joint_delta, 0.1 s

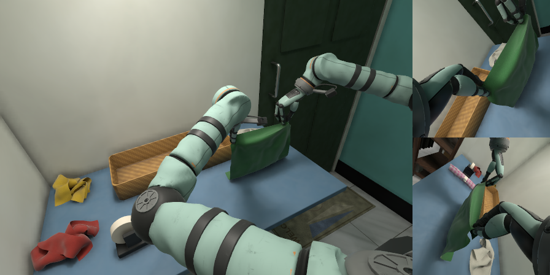R joints 79 48 -47 81 118 -81 -5, 595 -92 974, 3 5 -100, 30 95 6, 0, tips 13 33 105, 19 41 105, 4 40 105. L joints 76 52 -48 101 84 -86 61, 595 110 974, 5 -2 -100, -90 43 -6, 0, tips 12 -34 106, 18 -43 106, 7 -43 107. Torso joints 197. Base. Camera 98 397 1370, 77 -30 -56, -42 -91 -8

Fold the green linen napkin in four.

R484513496538505502520500t502522490i497485493m499494496 L490512494534509489521500t503474489i498517492m497511494 B500500500
